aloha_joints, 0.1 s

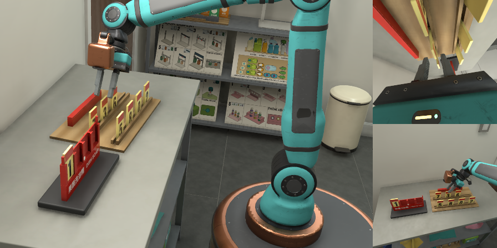R joints -6 2 110 35 70 -99, 643 183 102, -3 53 -85, -100 -5 0, 30. Camera 107 1343 673, 21 -86 -46, -96 -28 8
[-0.108, 0.029, 1.918, 0.603, 1.222, -1.729, 0.27]

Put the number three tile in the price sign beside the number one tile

[-0.109, 0.038, 1.943, 0.610, 1.194, -1.749, 0.27]
